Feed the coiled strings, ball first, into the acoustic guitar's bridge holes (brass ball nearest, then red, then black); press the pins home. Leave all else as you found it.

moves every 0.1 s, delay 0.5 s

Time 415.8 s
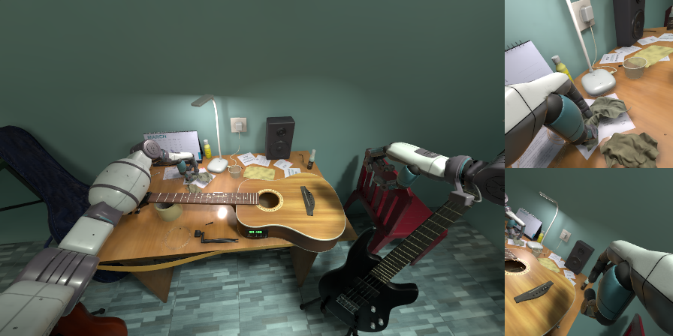C540 R586595350477590536467458584005t524540633i527576635m509554593e664585214 L423656416525597494459505409007t522462654i524424656m509446593e391613285 E494540

Lt500494500i501506499
Lt500494500i501506499
Lt500493499
Lt500489497i501510497m500500499
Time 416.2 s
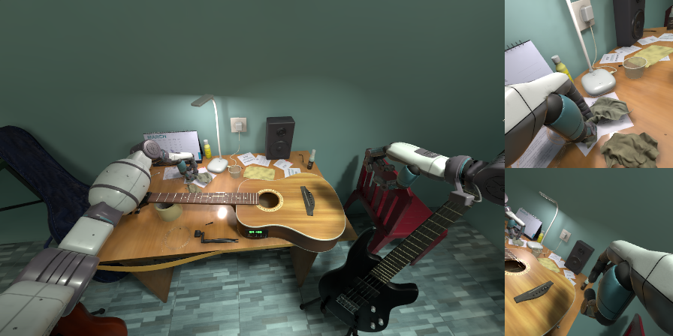C540 R586595350477590536467458584005t524540633i527576635m509554593e664585214 L423656416526597494459505409000t522457654i525431656m509446593e391613285 E494540

Lt501478492i503520492m500500496
Lt502471489i505527489
Lm500500496
Lm500500496
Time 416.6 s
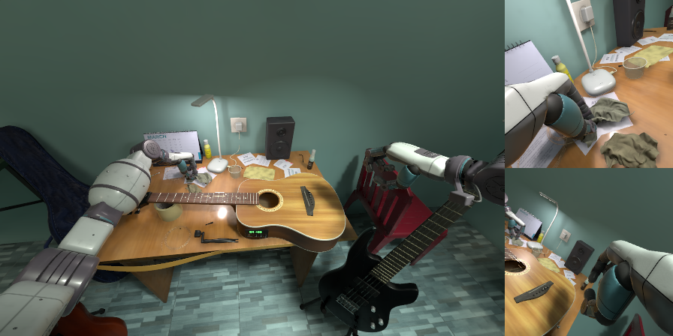C540 R586595350477590536467458584005t524540633i527576635m509554593e664585214 L423656416526597494459505409000t522454654i525433656m509446593e391613285 E494540

Lm500500496
Lm500500496
Lm500500496
Lm500500496
L500502500m500500496
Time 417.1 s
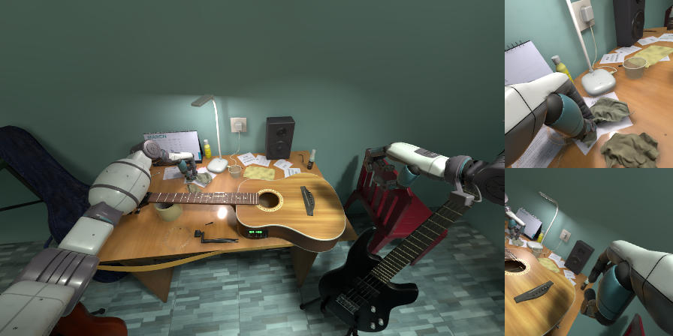C540 R586595350477590536467458584005t524540633i527576635m509554593e664585214 L423656416526597494459505409000t522453654i525435655m509446589e391613285 E494540

L500496500m500499497
L500489500
L500484501t502474490i504524490m500499498
L500483501m500499499
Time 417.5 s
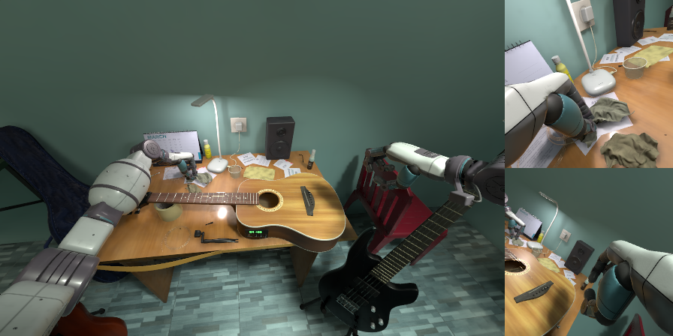C540 R586595350477590536467458584005t524540633i527576635m509554593e664585214 L423656416526597494459505409000t522453654i525435655m509446584e391613285 E494540

L500489500i504524490
Lt502473490
Li503525489
Li504526489
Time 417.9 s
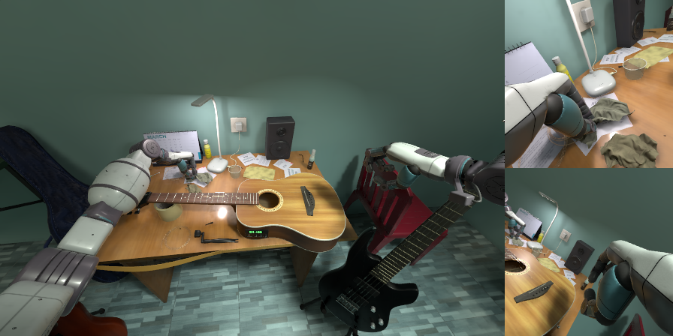C540 R586595350477590536467458584005t524540633i527576635m509554593e664585213 L424654416526596494459505409000t522453654i525435655m509445579e391612285 E494540

Lt502472490
Lt503472489i505527488
hold
hold
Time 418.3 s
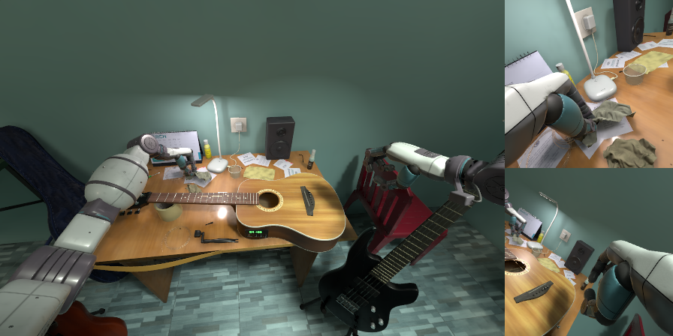C540 R586595350477590536467458584005t524540633i527576635m509554593e664585214 L423649416525597494459505409000t522453654i526435655m509444578e390611285 E494540

hold
hold
hold
hold
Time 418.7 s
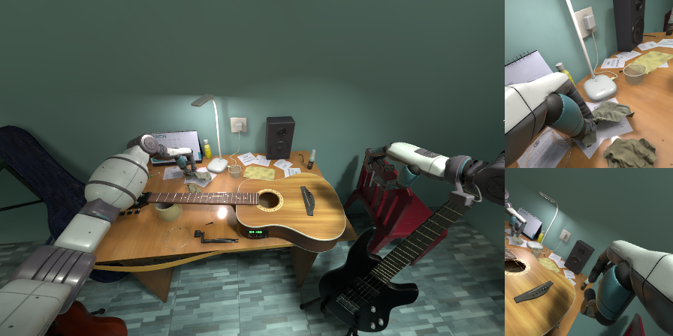C540 R586595350477590536467458584005t524540633i527576635m509554593e664585213 L423649416526597494459505409000t521453654i525434655m509444578e390611285 E494540

hold
hold
hold
L503492498
